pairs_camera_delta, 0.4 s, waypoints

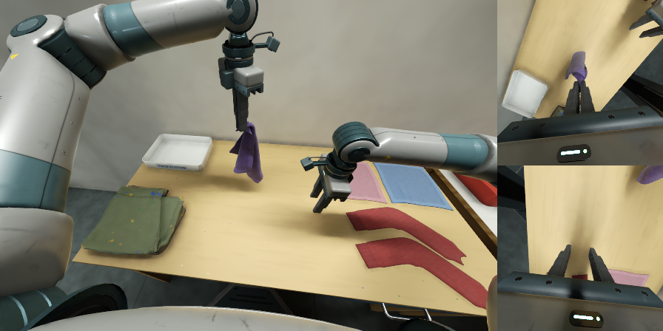R 225 122 553, -1 66 75, 10 -74 66, 45. L -21 -119 497, 0 67 74, 56 62 -55, 4. Base. Head 5 48. Camera 1472, 0 -67 -75

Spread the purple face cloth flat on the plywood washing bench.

R: position x=+0 y=+0 z=+0 | L: position x=+1 y=+10 z=-4 rotation rx=+0.0 ry=+13.0 rz=+14.6 grip=-3 | base forward=+0 left=+0 turn_left=+0.0
